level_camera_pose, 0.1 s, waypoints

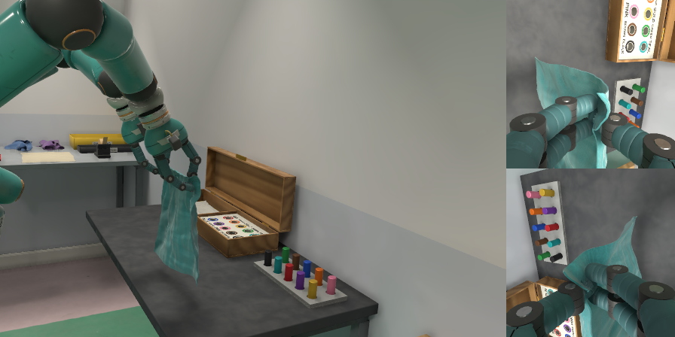R -124 231 965, 42 88 25, -77 48 -42, 0, tips 0 -3 146, 12 4 147, -12 4 147. L -214 235 1122, 43 87 23, 77 -49 41, 0, tips 0 7 146, 12 -2 147, -12 -2 147. Base. Camera 508, 1 19 98, 100 -6 0
R469558491542588525423548458000t500500500i500500500m500500500 L446559531543587523577451541000t500500500i500500500m500500500 B500500500

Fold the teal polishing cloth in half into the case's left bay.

R466549499541588524422547458000t500526483i500480489m500479488 L444550539540589522578454543000t500474484i500522488m500521488
